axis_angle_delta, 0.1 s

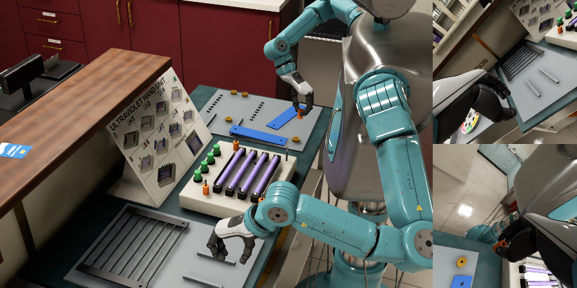R 227 -288 168, 0 -1 -100, -80 60 -1, 10, tips 16 36 124, 24 60 125, 6 60 125. L 349 440 203, 0 0 -100, -98 18 0, 30, tips 15 -24 124, 23 -69 125, 7 -70 125. Base. Camera 227 1266 1070, 15 -81 -56, -99 -17 -2

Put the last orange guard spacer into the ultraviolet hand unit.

right position: 1.4 6.2 0.0; rotation: 0.12 0.08 0.99 3.8; gripper: 0.0; thumb: 0.1 1.2 -0.4; index: -0.1 -0.6 -0.2; middle: 0.0 -0.5 -0.2
left position: 0.0 0.0 0.0; rotation: -0.79 -0.58 -0.21 0.1; gripper: 3.0; thumb: 0.0 -0.1 0.0; index: 0.0 0.0 0.0; middle: 0.0 0.0 0.0
base: 0.0 0.0 0.0
